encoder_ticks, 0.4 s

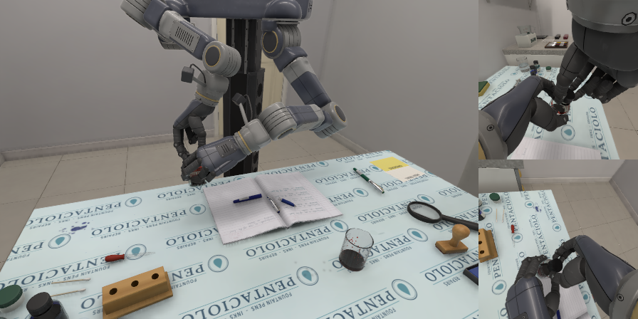R joints -26 104 -125 55 -76 86 -9, 498 127 180, 27 30 -91, 2 -95 -31, 24, tips 15 26 125, 24 65 126, 6 64 125, -10 43 57, -22 42 51. L joints 65 45 -75 92 84 -58 -4, 510 141 143, -8 -60 -80, -92 36 -17, 38, tips 16 -20 124, 24 -73 125, 6 -74 125, -10 -43 56, -22 -42 51. Torso joints 552. Camera 967 453 483, -80 -34 -49, -40 91 2
1755,3235,624,2678,1186,3028,1948,24,15,26,125,24,65,126,6,64,125,-10,43,57,-22,42,51,2788,2560,1191,3093,2999,1393,2001,38,16,-20,124,24,-73,125,6,-74,125,-10,-43,56,-22,-42,51,552

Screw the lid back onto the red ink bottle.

1753,3231,627,2663,1194,3037,1957,9,16,34,124,24,63,125,6,62,125,-10,41,60,-21,40,54,2787,2562,1193,3097,2999,1391,2007,23,18,-51,115,22,-59,122,6,-59,120,-11,-43,56,-22,-42,51,552
